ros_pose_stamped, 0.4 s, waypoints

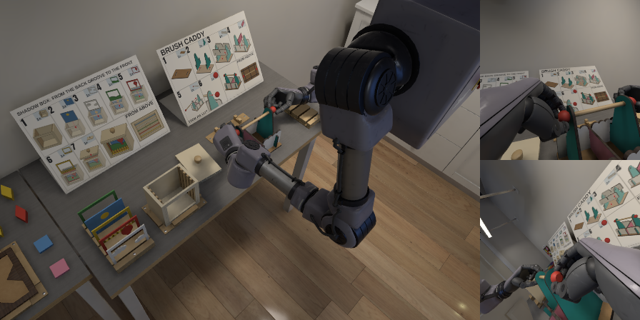R 401 -78 960, -31 95 -6, 93 31 17, 16, tips 15 32 124, 22 64 125, 5 62 124, -12 41 57, -27 39 52. L 404 109 963, 39 -62 -68, -87 0 -50, 15, tips 15 -32 124, 22 -64 125, 5 -60 125, -12 -43 56, -28 -40 51. Base. Camera -137 674 1828, 41 -46 -79, -70 -72 5
right_pose: {position: {x: 0.4010, y: -0.0781, z: 0.9600}, orientation: {x: -0.375, y: -0.623, z: -0.451, w: 0.517}}
right_gripper: {position: 0.0160}
right_thumb: {thumb_x: 0.0148, thumb_y: 0.0320, thumb_z: 0.1238}
right_index: {index_x: 0.0220, index_y: 0.0643, index_z: 0.1253}
right_middle: {middle_x: 0.0050, middle_y: 0.0617, middle_z: 0.1243}
right_ring: {ring_x: -0.0116, ring_y: 0.0413, ring_z: 0.0567}
right_little: {little_x: -0.0275, little_y: 0.0390, little_z: 0.0519}
left_pose: {position: {x: 0.4036, y: 0.1089, z: 0.9625}, orientation: {x: 0.586, y: -0.705, z: 0.395, w: 0.052}}
left_gripper: {position: 0.0151}
left_thumb: {thumb_x: 0.0148, thumb_y: -0.0322, thumb_z: 0.1244}
left_index: {index_x: 0.0220, index_y: -0.0645, index_z: 0.1252}
left_middle: {middle_x: 0.0050, middle_y: -0.0602, middle_z: 0.1249}
left_ring: {ring_x: -0.0117, ring_y: -0.0426, ring_z: 0.0557}
left_little: {little_x: -0.0277, little_y: -0.0400, little_z: 0.0507}
base: {forward: 0.0000, left: 0.0000, turn_left: 0.000}

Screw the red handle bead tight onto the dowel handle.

right_pose: {position: {x: 0.3996, y: -0.0777, z: 0.9587}, orientation: {x: -0.525, y: -0.336, z: -0.260, w: 0.738}}
right_gripper: {position: 0.0008}
right_thumb: {thumb_x: 0.0188, thumb_y: 0.0520, thumb_z: 0.1168}
right_index: {index_x: 0.0210, index_y: 0.0522, index_z: 0.1212}
right_middle: {middle_x: 0.0050, middle_y: 0.0537, middle_z: 0.1213}
right_ring: {ring_x: -0.0116, ring_y: 0.0423, ring_z: 0.0557}
right_little: {little_x: -0.0275, little_y: 0.0400, little_z: 0.0509}
left_pose: {position: {x: 0.4035, y: 0.1091, z: 0.9626}, orientation: {x: 0.586, y: -0.705, z: 0.395, w: 0.051}}
left_gripper: {position: 0.0006}
left_thumb: {thumb_x: 0.0200, thumb_y: -0.0593, thumb_z: 0.1134}
left_index: {index_x: 0.0200, index_y: -0.0423, index_z: 0.1161}
left_middle: {middle_x: 0.0050, middle_y: -0.0559, middle_z: 0.1228}
left_ring: {ring_x: -0.0115, ring_y: -0.0418, ring_z: 0.0562}
left_little: {little_x: -0.0273, little_y: -0.0393, little_z: 0.0512}
base: {forward: 0.0000, left: 0.0001, turn_left: 0.000}
